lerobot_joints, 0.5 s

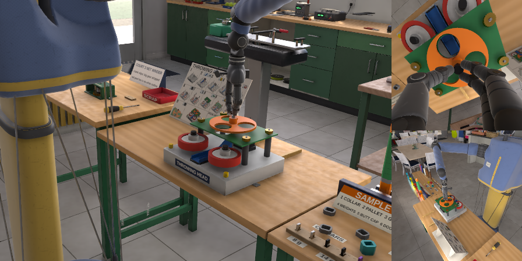R joints 97 49 -117 124 -69 -9 102, 587 -263 994, 0 0 -100, 49 87 0, 12, tips 0 -17 175, 15 17 177, -15 16 177. Torso joints 877. Base. Camera -516 -1518 1548, 55 75 -36, 81 -58 3
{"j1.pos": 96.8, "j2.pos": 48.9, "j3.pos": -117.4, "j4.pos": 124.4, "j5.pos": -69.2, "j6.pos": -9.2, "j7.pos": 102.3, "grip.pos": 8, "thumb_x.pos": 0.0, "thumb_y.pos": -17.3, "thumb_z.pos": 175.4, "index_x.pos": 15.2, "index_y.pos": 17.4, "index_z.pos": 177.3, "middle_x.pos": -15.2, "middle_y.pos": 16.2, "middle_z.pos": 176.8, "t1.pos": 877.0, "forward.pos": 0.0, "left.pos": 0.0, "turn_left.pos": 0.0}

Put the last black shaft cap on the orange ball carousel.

{"j1.pos": 95.7, "j2.pos": 48.8, "j3.pos": -117.6, "j4.pos": 123.9, "j5.pos": -68.6, "j6.pos": -10.1, "j7.pos": 101.8, "grip.pos": 0, "thumb_x.pos": 0.0, "thumb_y.pos": -8.8, "thumb_z.pos": 172.1, "index_x.pos": 15.2, "index_y.pos": 8.3, "index_z.pos": 174.2, "middle_x.pos": -15.2, "middle_y.pos": 10.2, "middle_z.pos": 174.7, "t1.pos": 877.0, "forward.pos": -0.1, "left.pos": 0.0, "turn_left.pos": 0.0}
